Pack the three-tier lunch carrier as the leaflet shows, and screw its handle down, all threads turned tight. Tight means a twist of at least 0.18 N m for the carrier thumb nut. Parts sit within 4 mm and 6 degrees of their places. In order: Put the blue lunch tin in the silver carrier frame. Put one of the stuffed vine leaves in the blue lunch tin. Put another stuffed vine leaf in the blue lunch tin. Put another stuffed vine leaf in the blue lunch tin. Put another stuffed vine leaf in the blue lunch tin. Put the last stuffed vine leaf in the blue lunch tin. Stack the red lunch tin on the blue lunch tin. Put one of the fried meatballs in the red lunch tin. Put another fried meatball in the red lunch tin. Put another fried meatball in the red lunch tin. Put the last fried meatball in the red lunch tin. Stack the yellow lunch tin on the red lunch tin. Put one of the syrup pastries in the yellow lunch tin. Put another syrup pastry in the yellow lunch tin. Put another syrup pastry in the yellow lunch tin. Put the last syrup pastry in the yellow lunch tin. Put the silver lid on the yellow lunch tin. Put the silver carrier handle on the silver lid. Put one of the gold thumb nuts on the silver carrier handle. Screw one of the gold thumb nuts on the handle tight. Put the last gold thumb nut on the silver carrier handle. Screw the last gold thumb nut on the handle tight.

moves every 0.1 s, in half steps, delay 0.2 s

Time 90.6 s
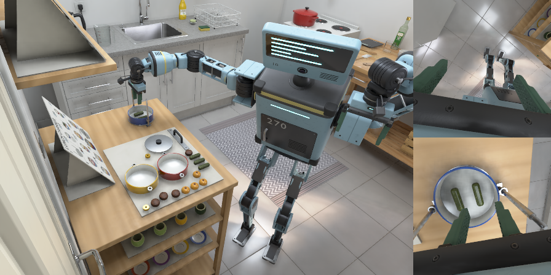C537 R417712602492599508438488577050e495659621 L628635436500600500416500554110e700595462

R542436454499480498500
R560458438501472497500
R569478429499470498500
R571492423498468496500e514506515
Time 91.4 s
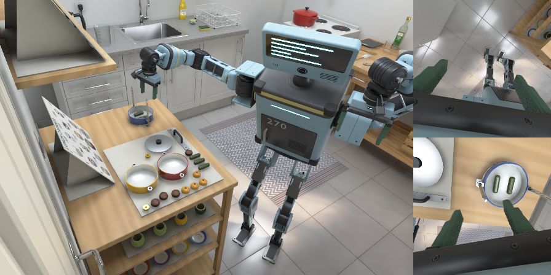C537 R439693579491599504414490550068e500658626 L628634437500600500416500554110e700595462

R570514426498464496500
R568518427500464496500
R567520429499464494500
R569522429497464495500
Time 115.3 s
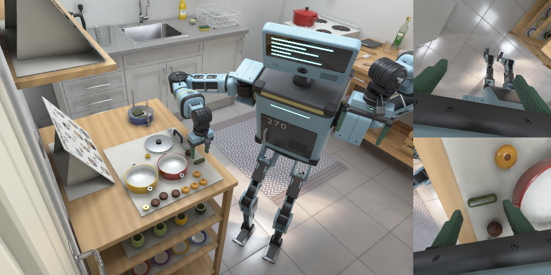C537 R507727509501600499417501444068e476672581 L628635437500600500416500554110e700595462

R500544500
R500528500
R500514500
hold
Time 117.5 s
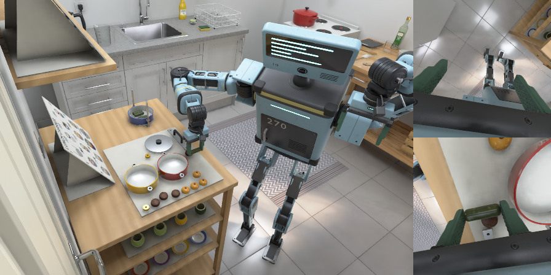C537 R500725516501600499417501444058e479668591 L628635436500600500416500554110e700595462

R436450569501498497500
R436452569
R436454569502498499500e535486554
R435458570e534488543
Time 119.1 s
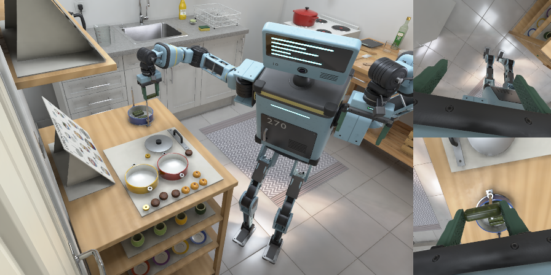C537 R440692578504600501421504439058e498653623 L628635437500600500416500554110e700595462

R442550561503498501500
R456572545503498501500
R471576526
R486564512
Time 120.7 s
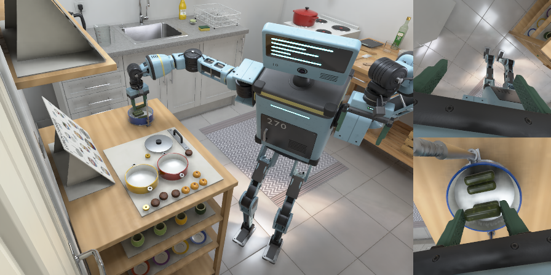C537 R421725597504600502422505438058e492657617 L628635437500600500416500554110e700595462

R500536500
R500516500
hold
hold
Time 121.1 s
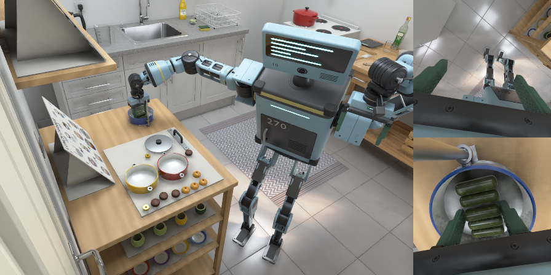C537 R421737597504600502422505438058e490659615 L628635437500600500416500554110e700595462

R500500500500498500506
hold
hold
hold
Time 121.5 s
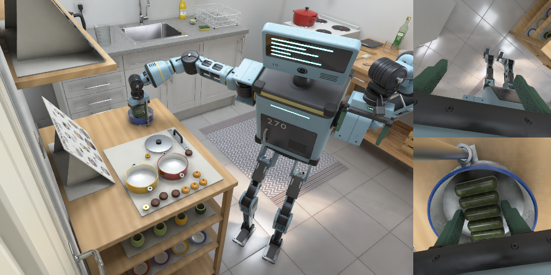C537 R421737597504600502422505437064e490659615 L628635437500600500416500554110e700595462

R500496500
R500478500
R500458500e508498512
R500432500e512494514
R502412499500502500497e509492513
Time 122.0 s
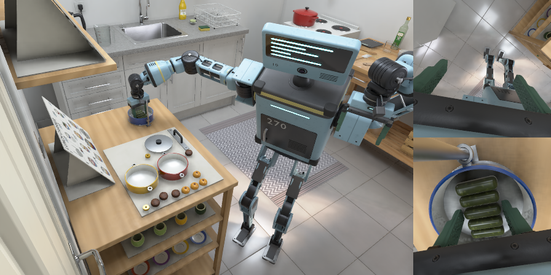C537 R421735597504600502422505437064e491658616 L628635437500600500416500554110e700595462

R504402495500506500496e511492512
R507398487500508500500
R518404473500512500497
R529412456500514500500
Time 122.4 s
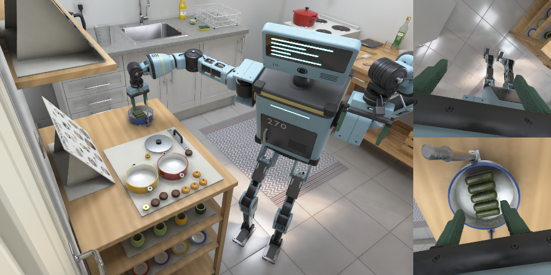C537 R422717596504600502421504439060e493657619 L628635437500600500416500554110e700595462

R539426440500516500497
R547440429500516500500
R554452421499516498497e495502496
R555464415499518498500e495508494
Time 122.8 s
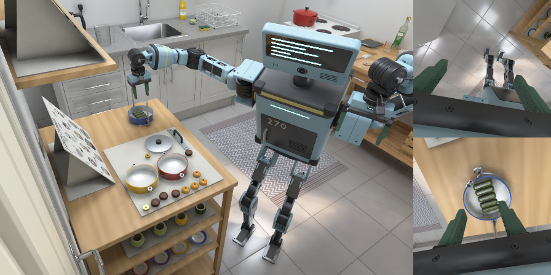C537 R428698587503600502415503447054e495654620 L628635437500600500416500554110e700595462

R556474413498518501497e490508489
R558480412498518501500
R559488409499518498497
R559494409499518498500
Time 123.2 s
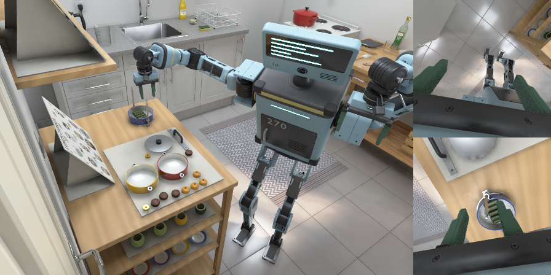C537 R440689570503600501409503459048e494655619 L628635437500600500416500554110e700595462

R559500409497518499497
R558504412498520501500
R558508412498520501497
R557512410500518500500
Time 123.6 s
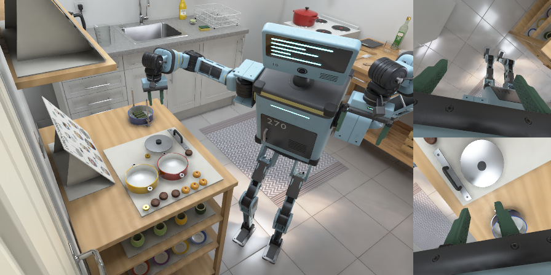C537 R453687550503600500404503472042e489657613 L628635436500600500416500554110e700595462

R557516410500518500497
R558520412498520501500
R557526414498520501497
R555530415500518500500e474516432
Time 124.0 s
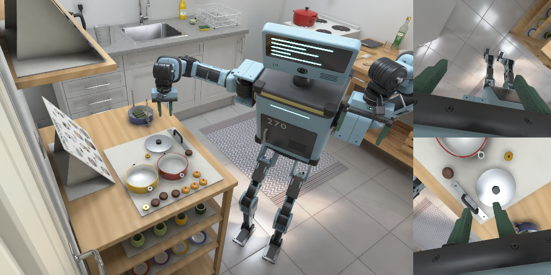C537 R467689530502600500401502486036e482660602 L628635437500600500416500554110e700595462

R555536415500518500497
R555540418498518501500
R552550422498516501497
R548558428498516501500
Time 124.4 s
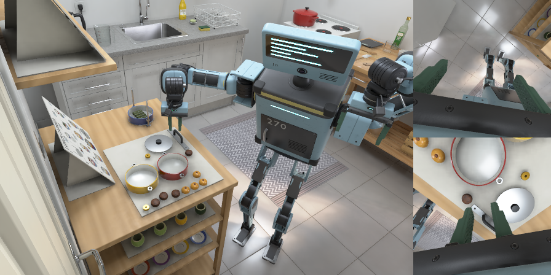C537 R479696512501600499400501501030e477664586 L628635437500600500416500554110e699595462

R542570438500514500497
R533574450500514500500
R519566468498510501497
R511550486498506501500
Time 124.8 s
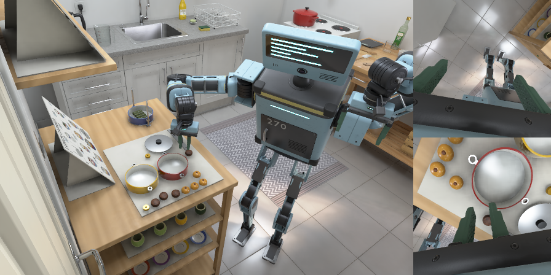C537 R490709496501600499401501513024e475670571 L628635436500600500416500554110e700595462

R503528496
R500508500
hold
R500500500
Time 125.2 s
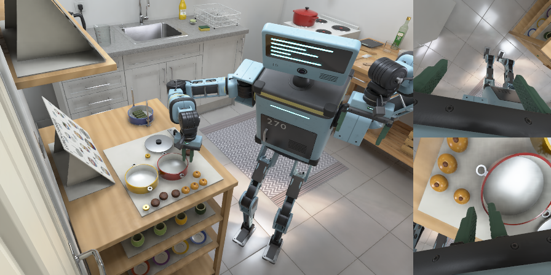C537 R493720491501600499402501518021e475675567 L628635437500600500416500554110e699595462

R500502500
R500516500500502500500
R501532502
R499548503
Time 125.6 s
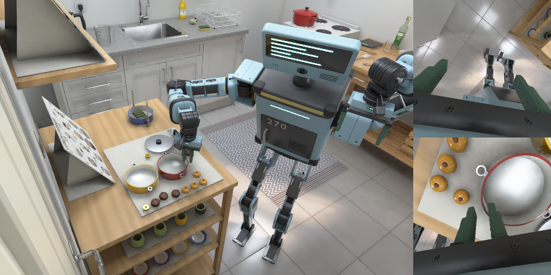C537 R493721491501600498402501518021e475675567 L628635437500600500416500554110e700595462

R499556503502500499500
R500548500
R500532500
R500516500
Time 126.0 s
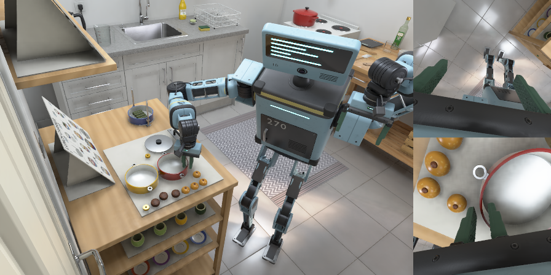C537 R493731492501600499402501519021e476679568 L628635437500600500416500554110e700595462

hold
hold
hold
R500498500500500500479
hold
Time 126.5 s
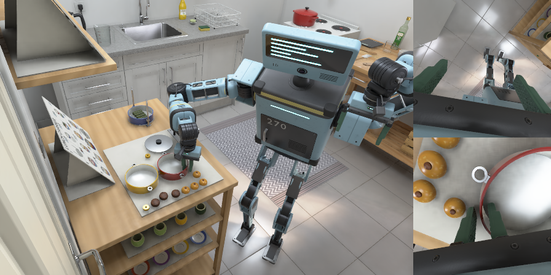C537 R493734492501600499402501519021e476680568 L628635437500600500416500554110e700595462

hold
hold
hold
hold
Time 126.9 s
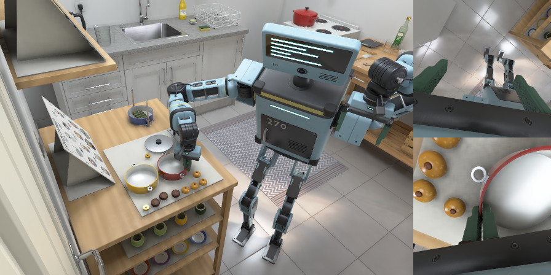C537 R493734492501600499402501519004e476680568 L628635437500600500416500554110e700595462

R500490500
R500470500
R496442502e495472503
R494416510
R487408527
R475420551
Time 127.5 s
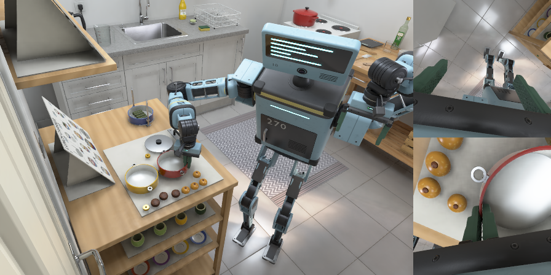C537 R493728492502600499402502519004e476677568 L628635437500600500416500554110e700595462

R462434571500498500500
R457444583
R457452587
R455458588501498502500
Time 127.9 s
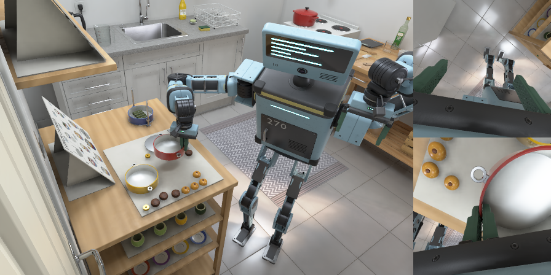C537 R488710502501600499402502518004e476669578 L628635436500600500416500554110e700595462

R454464589501496502500
R454466591
R453468592
R453470592500498500500
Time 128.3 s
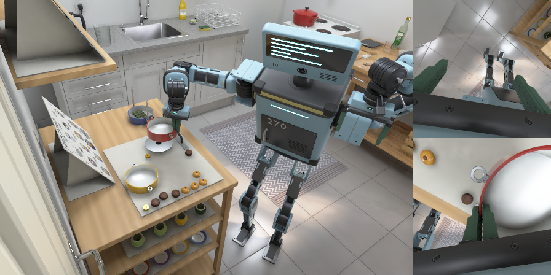C537 R478701521501600499401501517004e481662598 L628635436500600500416500554110e700595462

R453474592
R453476592501498502500e543484557
R453476592
R451478593503498501500
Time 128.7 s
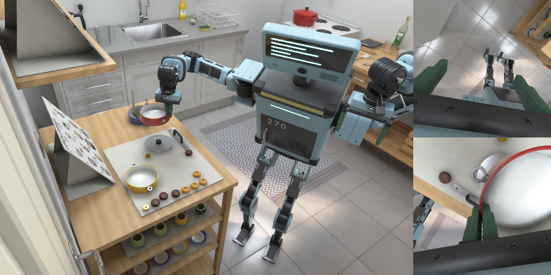C537 R467694542502600498401502515004e490656615 L628635437500600500416500554110e700595462

R452482594503498501500
R452484594501498502500
R452486594501498502500
R452488594501498502500
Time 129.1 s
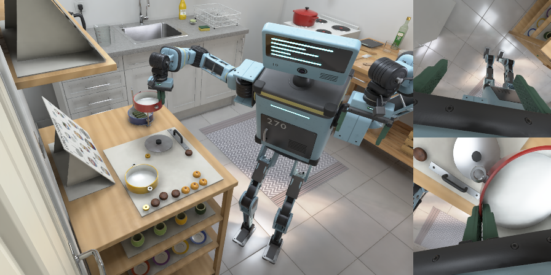C537 R456690562501600499401501514004e499653624 L628635437500600500416500554110e700595462

R452494594501498502500
R454502594
R461512576
R474522549501498502500
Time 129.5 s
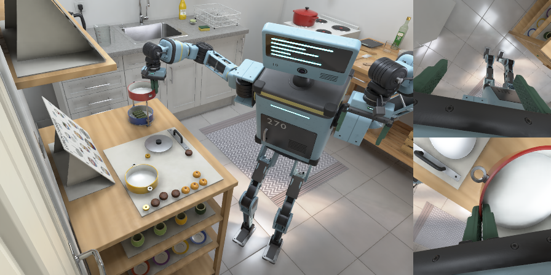C537 R445688583501600499401501512004e505650629 L628635437500600500416500554110e700595462

R487522523
R496512506
hold
R500498500
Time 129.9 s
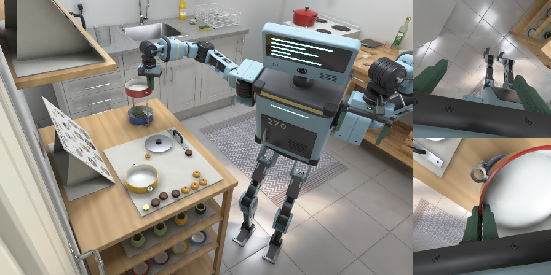C537 R439692595501600499401501511004e506649631 L628635437500600500416500554110e700595462

hold
R500508500501502502500
R499524498501504502500
R499536498499504503500
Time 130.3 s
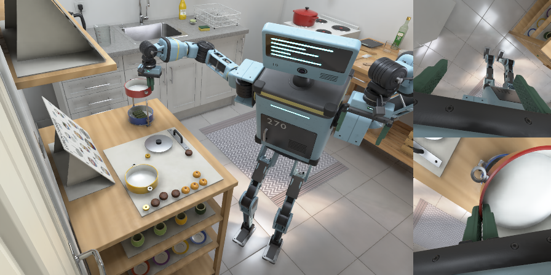C537 R438692595500600499401500511004e507649631 L628635437500600500416500554110e700595462

R499538498
R500536500
R500534500501500502500
R500532500
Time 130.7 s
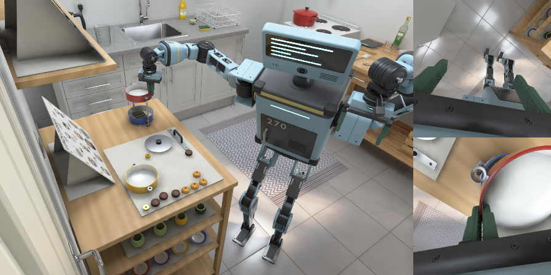C537 R438700595500600499401500513004e507650631 L628635437500600500416500554110e700595462

R500530500
R500522500
R500510500
hold
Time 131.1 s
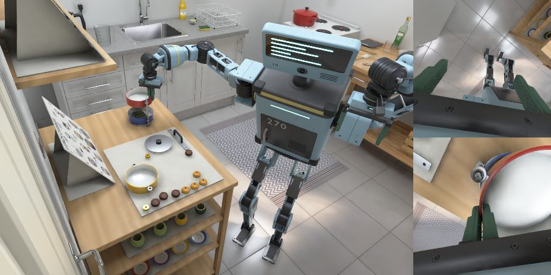C537 R438708595499600499401499513004e508650631 L628635437500600500416500554110e700595462

hold
R500516500
R500538500
R500554500e495512498
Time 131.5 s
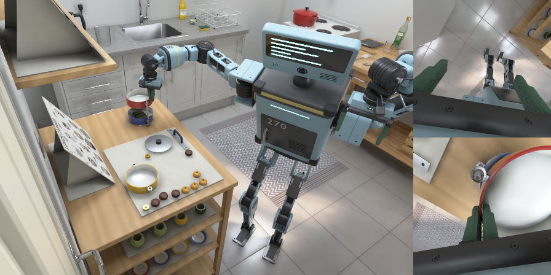C537 R438709595499600499401499513004e508650631 L628635437500600500416500554110e700595462

R500562500e495514498
R500550500
R500532500
R500516500
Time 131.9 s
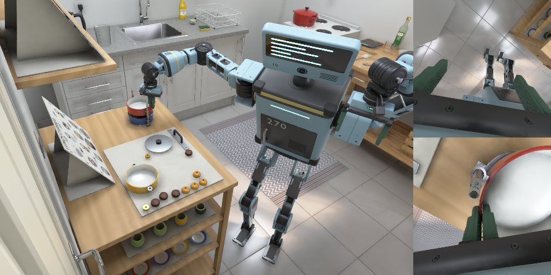C537 R438721595499600499401500513004e507652631 L628635437500600500416500554110e700595462

hold
hold
R500500500500500500516
hold
hold
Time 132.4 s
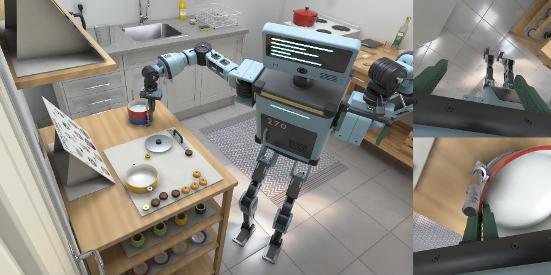C537 R438724595499600499401499513004e506652631 L628635437500600500416500554110e700595462

hold
R500496500
R500480500
R500460500
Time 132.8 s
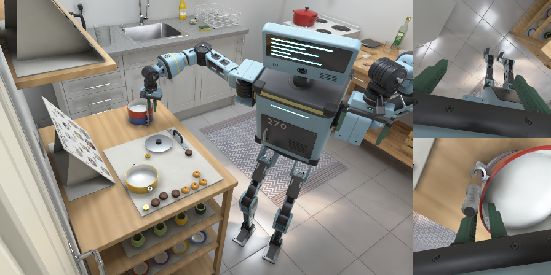C537 R438724595499600499401499513020e506652631 L628635437500600500416500554110e700595462

R502434499
R506414495502500499526e510494506
R517408480504500500500e506494504
R526414464e499492498
